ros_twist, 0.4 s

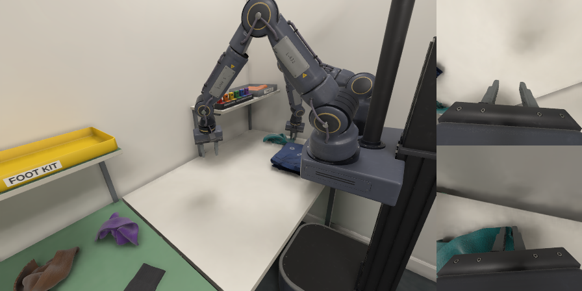R 411 -381 16, 18 -27 -95, -95 -28 -10, 14. L 478 334 192, 20 -16 -97, 63 78 0, 44. Base. Camera -83 854 563, 64 -65 -41, -74 -66 -9

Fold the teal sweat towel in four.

right_twist: {linear: {x: 0.007, y: 0.001, z: 0.001}, angular: {x: 0.00, y: -0.02, z: 0.00}}
right_gripper: {position: 0.007}
left_twist: {linear: {x: 0.000, y: 0.000, z: 0.000}, angular: {x: 0.00, y: 0.00, z: 0.00}}
left_gripper: {position: 0.044}
cmd_vel: {linear: {x: 0.000, y: 0.000}, angular: {z: 0.000}}
